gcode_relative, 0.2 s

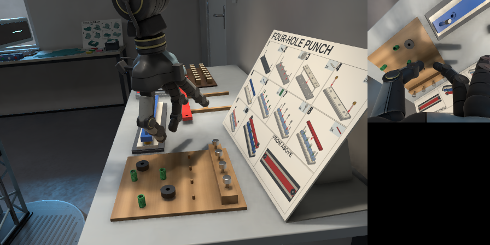R 688 -231 99, 5 10 -99, 53 84 11, 21, tips 0 -24 176, 30 121 161, 0 21 178, -30 123 159. Base. Camera 768 -801 360, -7 91 -40, 100 4 -8

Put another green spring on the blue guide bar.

G91 G1 X-6.6 Y-37.4 Z-2.7 A-0.4 B-0.2 C0.7 S20.5
M100 (index) 0.0 -1.2 1.1
